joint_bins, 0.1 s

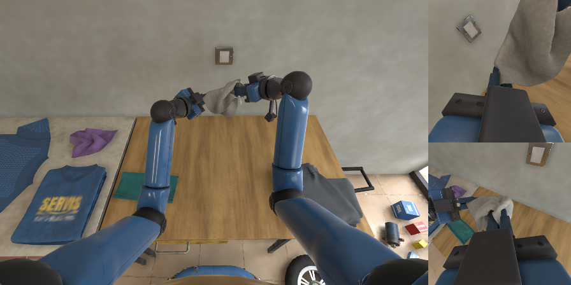R joints -1 33 113 32 -94 -20, 663 -86 1246, 66 54 -53, 64 -77 0, 8. L joints -9 25 107 24 -68 -56, 694 35 1183, 77 -50 -39, -63 -54 -55, 6. Torso joints 737. Base. Head 0 52. Camera 106 0 1656, 62 0 -79, 0 -100 0

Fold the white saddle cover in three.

128 127 128 128 129 127 16 129 132 130 125 118 119 7 128 128 128 128 128 128
